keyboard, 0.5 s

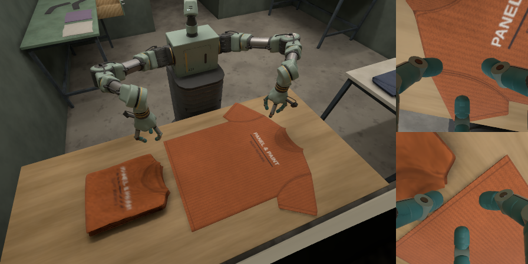R -232 696 514, 0 100 0, 77 0 63, 43, tips 0 -31 146, 25 14 146, -25 14 146. L 375 741 702, 0 100 0, -40 0 -92, 47, tips 0 32 147, 27 -16 147, -27 -15 147. Base. Camera 893, -2 79 61, 100 2 0

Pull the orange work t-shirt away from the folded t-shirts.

R> d23 f41 w6 q20 z5 L> d6 f28 w11 q13
